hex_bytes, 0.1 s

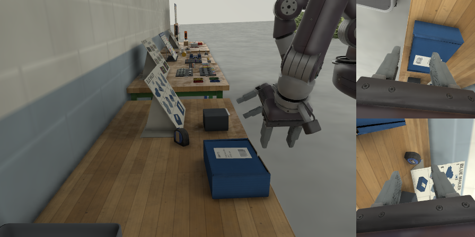R 239 337 1023, -91 41 -1, -41 -91 -1, 57. L 240 303 644, -1 92 38, -100 -1 -1, 56. Base. Camera 505, -1 34 94, 100 4 0

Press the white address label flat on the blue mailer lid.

done
